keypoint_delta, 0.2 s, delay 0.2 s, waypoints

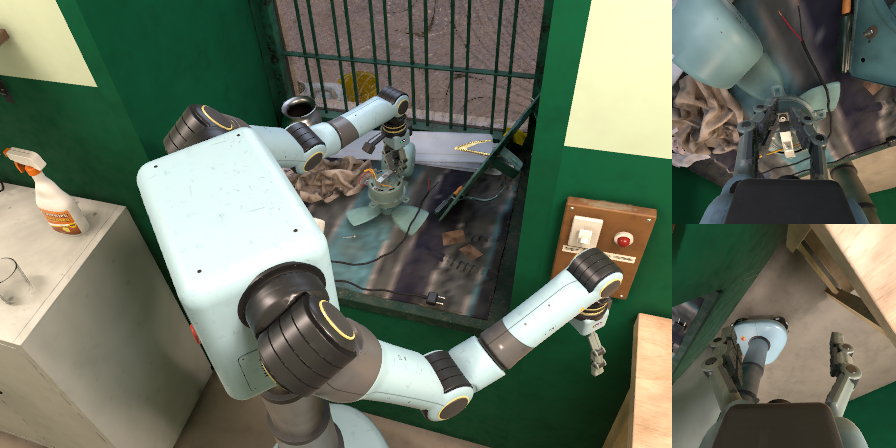R 325 1094 636, 0 100 0, 43 0 -90, 104. L 27 1207 1306, 1 100 1, 57 0 -82, 16. Camera 1342, -9 73 67, 99 12 0

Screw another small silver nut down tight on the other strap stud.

R500500500 L499500501496499506503499493
